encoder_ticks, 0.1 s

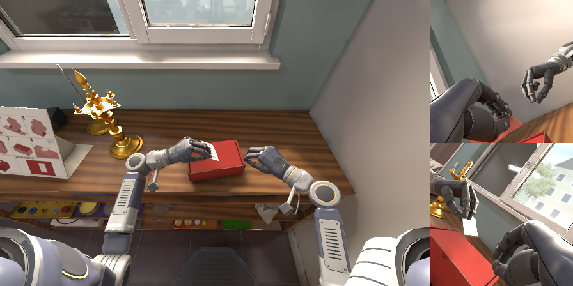R joints -40 -17 52 119 81 -55 -62, 429 -124 152, 52 48 -71, 52 48 70, 0, tips 15 40 123, 23 55 125, 6 55 124, -10 40 64, -21 39 58. L joints 55 15 -56 90 107 -72 -81, 444 26 162, 19 -85 -49, -17 47 -87, 0, tips 15 -41 124, 24 -51 125, 7 -52 125, -10 -43 56, -22 -42 51. Torso joints 595. Base. Head 0 50. Camera 109 0 632, 64 0 -77, 0 -100 0
1587,1850,2641,3397,2964,1426,1340,0,15,40,123,23,55,125,6,55,124,-10,40,64,-21,39,58,2668,2217,1414,3072,3271,1226,1130,0,15,-41,124,24,-51,125,7,-52,125,-10,-43,56,-22,-42,51,595,0,0,2048,2048,2617

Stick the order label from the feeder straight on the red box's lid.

1541,2018,2759,3306,2932,1235,1288,7,15,35,125,24,58,125,6,58,125,-10,40,66,-21,39,59,2592,2275,1416,2995,3359,1262,1068,0,17,-54,119,22,-45,122,6,-45,121,-10,-44,56,-22,-42,51,596,0,0,2048,2048,2617
